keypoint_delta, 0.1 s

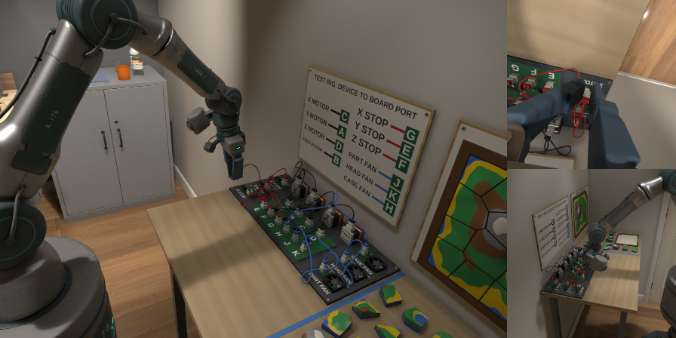R -37 529 907, 13 99 10, -44 -4 90, 12. Base. Camera 628, 2 49 87, 100 -5 0

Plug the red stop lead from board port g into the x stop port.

R502513499538486535545487512 B500500500
